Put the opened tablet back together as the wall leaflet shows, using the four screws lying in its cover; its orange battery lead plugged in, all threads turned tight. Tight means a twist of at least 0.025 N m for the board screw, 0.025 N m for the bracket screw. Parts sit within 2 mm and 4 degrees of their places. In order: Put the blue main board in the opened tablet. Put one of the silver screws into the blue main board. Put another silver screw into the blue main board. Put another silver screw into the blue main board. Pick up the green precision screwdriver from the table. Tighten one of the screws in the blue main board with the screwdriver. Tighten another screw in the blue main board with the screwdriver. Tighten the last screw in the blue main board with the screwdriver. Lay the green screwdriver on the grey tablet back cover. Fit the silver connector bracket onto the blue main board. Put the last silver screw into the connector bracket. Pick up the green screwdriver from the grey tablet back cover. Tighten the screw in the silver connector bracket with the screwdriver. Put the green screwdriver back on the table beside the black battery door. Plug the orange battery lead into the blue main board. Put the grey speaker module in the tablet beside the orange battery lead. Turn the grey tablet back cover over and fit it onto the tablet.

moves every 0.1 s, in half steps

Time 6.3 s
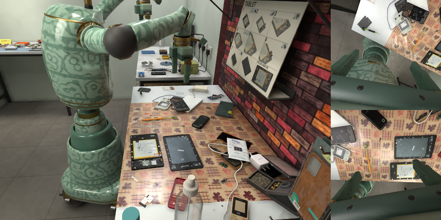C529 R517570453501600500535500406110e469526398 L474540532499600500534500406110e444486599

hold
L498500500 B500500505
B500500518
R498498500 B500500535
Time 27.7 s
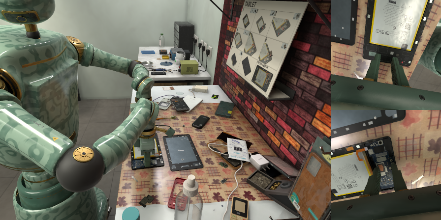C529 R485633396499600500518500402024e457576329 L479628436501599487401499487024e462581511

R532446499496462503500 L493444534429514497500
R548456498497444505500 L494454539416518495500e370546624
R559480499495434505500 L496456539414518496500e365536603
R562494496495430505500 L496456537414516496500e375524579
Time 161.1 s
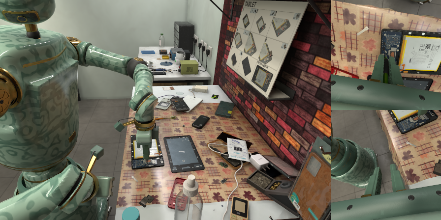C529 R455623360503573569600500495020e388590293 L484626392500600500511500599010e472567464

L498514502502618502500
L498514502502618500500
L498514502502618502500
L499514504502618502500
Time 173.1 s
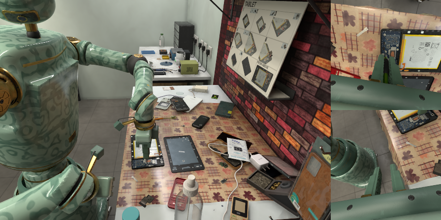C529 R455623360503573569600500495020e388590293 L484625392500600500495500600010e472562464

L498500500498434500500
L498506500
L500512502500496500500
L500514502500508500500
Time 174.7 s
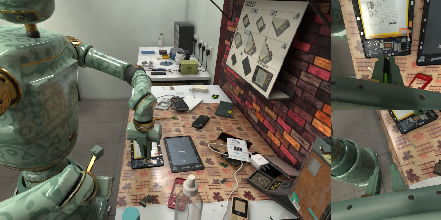C529 R455623360503573569600500495020e388590293 L483626392501600499599499484010e470574464

hold
hold
L498504502
L498494502500494500500
L496492501500454500500e507476503
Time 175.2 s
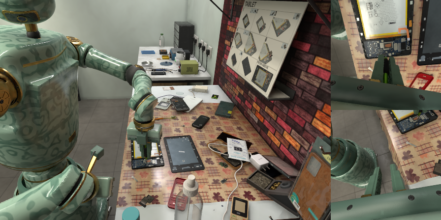C529 R455623360503573569600500495020e388590293 L483626392500600500599500484010e470574464

L492492499500412500500
L489496498500390500500
L489498498498386500500
L491498497498386498500
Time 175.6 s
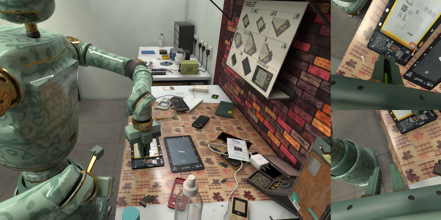C529 R455623360503573569600500495020e388590293 L482625392500600500584500554010e471567464

L491498497500388498500
L489498498500388500500
L489498498498386500500
L489498498498384498500
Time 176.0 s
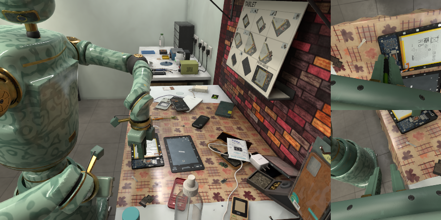C529 R455623360503573569600500495020e388590293 L480625391500600500518500598010e472562464

L489498498498386498500
L489498496498386500500
L489498496498386500500
L491498497500386500500
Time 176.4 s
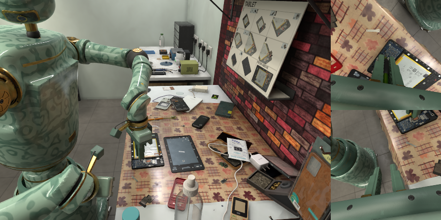C529 R455623360503573569600500495020e388590293 L478625391500600500439500580010e472555462

L491498497500386500500e498460488
L491498497498386500500
L489496498498386500500
L489496498498386500500
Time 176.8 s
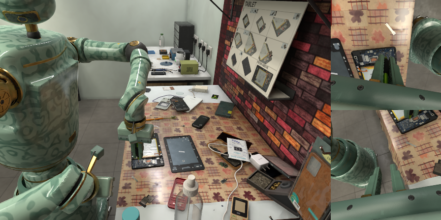C529 R455623360503573569600500495020e388590292 L476625390500600500400500508010e472547460

L489498498498388500500
L489498498498386500500
L489498498500386500500e486456478
L489498498500386500500
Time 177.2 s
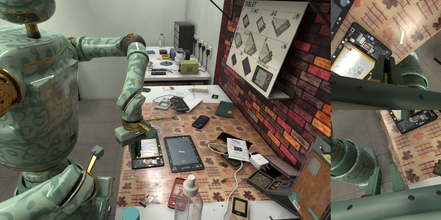C529 R455623360503573569600500495020e388590292 L474625390500600500426500432010e470540456

L489498498498386498500e490472485
L494500499498384498500e497494496
L498504500498392500500e500502498
L498504500498432500500
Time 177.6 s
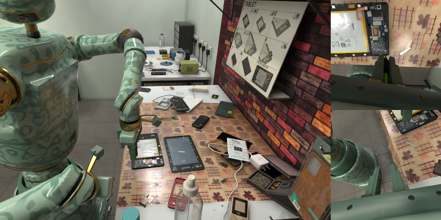C529 R455623360503573569600500495020e388590293 L473625390500600500499500400010e468536454

L498500500500474500500
hold
L500500500500500500500
hold
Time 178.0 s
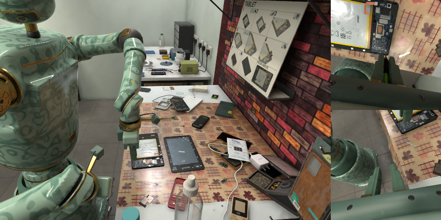C529 R455623360503573569600500495020e388590293 L473625389500600500510500401010e468536454

L500500502
L501502504
L503506504
L502506502
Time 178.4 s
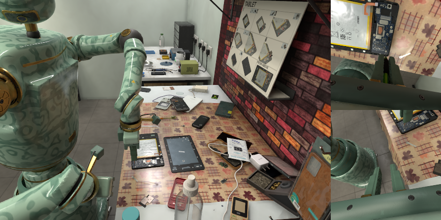C529 R455623360503573569600500495020e388590293 L473626390500600500510500401010e468536454

L502504500
hold
hold
L498506500
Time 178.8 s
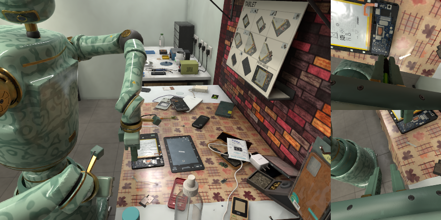C529 R455623360503573569600500495020e388590293 L473626390500600500510500401010e469537454

L498512502500508500500e508524509
L498514502500544500500e513542518
L498514502500586502500e513548520
L498514502502608502500e511548516
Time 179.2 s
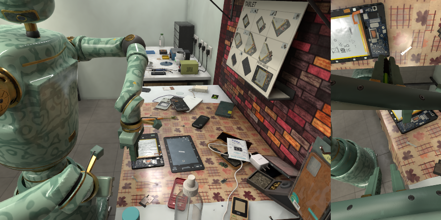C529 R455623360503573569600500495020e388590293 L473626390500600499470499405010e470542457

L498514502502614502500
L498514502502614502500
L498514502502614502500
L499514504502614500500
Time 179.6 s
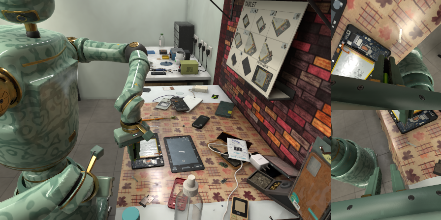C529 R455623360503573569600500495020e388590293 L473626390500600499410500456010e472550460

L499514504502614500500
L499514504504614501500
L501514504504614501500
L501514504504614499500
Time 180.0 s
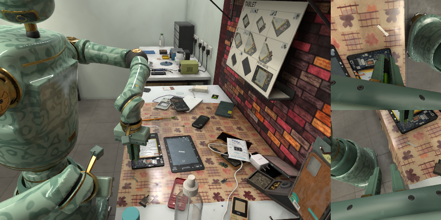C529 R455623360503573569600500495020e388590293 L473626390500600499407500536010e472557461

L501514504502612500500
L501514504504612499500
L501514504504614501500
L501514504502614502500
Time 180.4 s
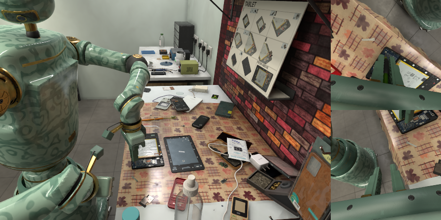C529 R455623360503573569600500495020e388590293 L473626390500600500462500593010e472562462

L501514504502614502500
L501514504502612500500
L499514504502614500500
L499514504502614500500
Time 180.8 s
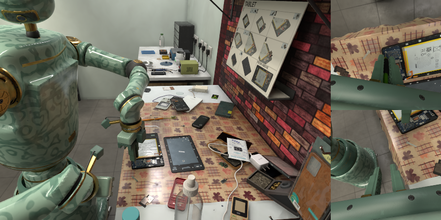C529 R455623360503573569600500495020e388590293 L473626390500600499542500591010e471568463

L500514502502612502500
L500514502504614501500
L498514502502614502500
L498514502502614502500
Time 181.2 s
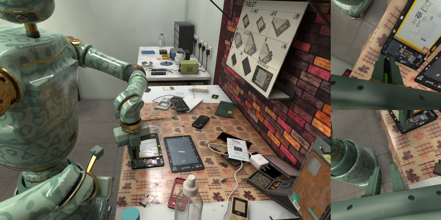C529 R455623360503573569600500495020e388590293 L473626390501600500595500532010e469573462

L498514502502606502500
L498514502502568502500
hold
hold
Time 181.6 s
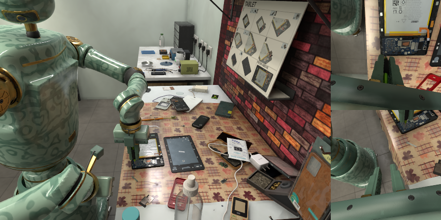C529 R455623360503573569600500495020e388590293 L473626390501600500600499492010e468576462

hold
L498504502
L498496502500492502500
L498494502500454500500
L498494500498410500500
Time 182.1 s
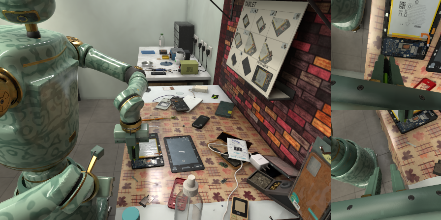C529 R455623360503573569600500495020e388590293 L473625390500600500599500515010e469575462

L498498500498386500500
L500498500498384500500
L500498500500384498500
L500498500500384498500
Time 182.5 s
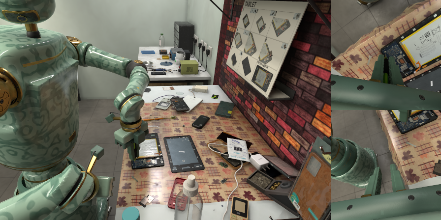C529 R455623360503573569600500495020e388590293 L473625390500600500554500584010e471568463

L500498500498382498500
L500500500498384500500
L500500500498382500500
L500498500500382500500
